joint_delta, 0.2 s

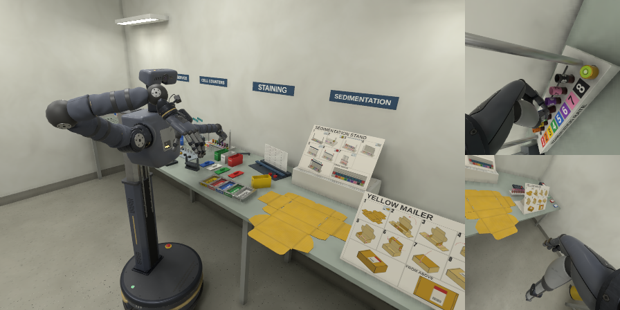R joints 9 120 20 118 109 -69 37, 425 -331 452, 0 0 -100, 100 0 0, 96, tips 15 -12 123, 21 106 124, 4 106 125, -13 107 122, -28 104 102. L joints -43 53 61 52 27 -44 1, 31 928 57, -49 29 -82, -49 -87 -1, 0, tips 16 -40 123, 17 -52 124, 7 -44 65, -10 -42 58, -22 -41 53. Torso joints 733. Base. Camera 872 -1107 777, -31 88 -36, 94 34 2

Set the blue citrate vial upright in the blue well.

Rt500500500 L500500500499500501500503t499509501i498491501m500501505r500500502l500500503 B500500500
